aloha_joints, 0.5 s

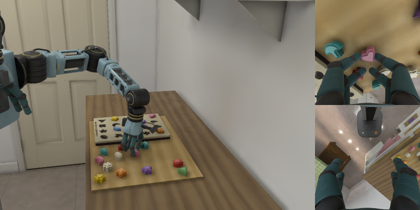R joints 119 28 -80 120 124 -97 6, 283 -37 1220, 0 0 -100, 0 100 0, 112, tips 19 -66 131, 19 66 131, -19 66 131, -19 -66 131. L joints 83 85 -102 108 -92 79 -57, 366 413 934, -14 -3 -99, 19 -98 0, 27, tips 19 22 131, 19 -21 131, -19 -10 129, -19 11 129. Torso joints 774. Base. Camera 943 -433 1513, -45 82 -36, 88 48 2
[1.453, 1.489, -1.785, 1.882, -1.605, 1.374, -0.990, 0.24, 0.019, 0.022, 0.131, 0.019, -0.021, 0.131, -0.019, -0.010, 0.129, -0.019, 0.011, 0.129, 2.080, 0.487, -1.394, 2.093, 2.173, -1.685, 0.112, 1.00, 0.019, -0.066, 0.131, 0.019, 0.066, 0.131, -0.019, 0.066, 0.131, -0.019, -0.066, 0.131, 0.774, 0.000, 0.000, 0.000]

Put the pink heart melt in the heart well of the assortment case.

[1.501, 1.573, -1.712, 1.868, -1.557, 1.486, -1.015, 0.10, 0.019, 0.012, 0.128, 0.019, -0.006, 0.126, -0.019, -0.004, 0.127, -0.019, 0.006, 0.127, 2.080, 0.486, -1.394, 2.092, 2.173, -1.685, 0.112, 1.00, 0.019, -0.066, 0.131, 0.019, 0.066, 0.131, -0.019, 0.066, 0.131, -0.019, -0.066, 0.131, 0.774, 0.000, 0.000, 0.000]
